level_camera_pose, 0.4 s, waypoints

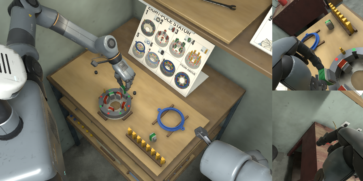R 253 705 241, 0 100 0, 95 0 31, 71, tips 17 -13 122, 29 105 124, 6 44 75, -13 40 67. L -60 1072 777, 0 100 0, -79 0 61, 10, tips 16 -27 123, 25 -61 124, 6 -45 64, -13 -42 57. Base. Camera 1200, 0 82 57, 100 1 0
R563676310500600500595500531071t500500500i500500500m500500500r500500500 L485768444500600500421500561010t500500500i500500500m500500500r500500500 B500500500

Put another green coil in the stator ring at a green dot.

L485773440499600499437500577000t504482495i499516494r500501501
